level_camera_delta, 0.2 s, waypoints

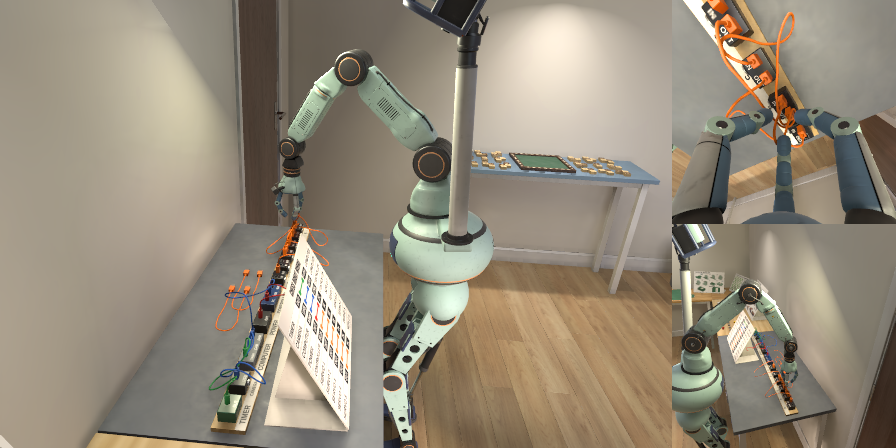R -134 715 1670, -1 100 0, -41 0 91, 32, tips 0 -23 147, 19 11 146, -23 13 147. Base. Camera 843, 2 41 91, 100 -4 0

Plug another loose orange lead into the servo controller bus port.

R500478500500500499499t500500500i500500501m502498500 B500500500
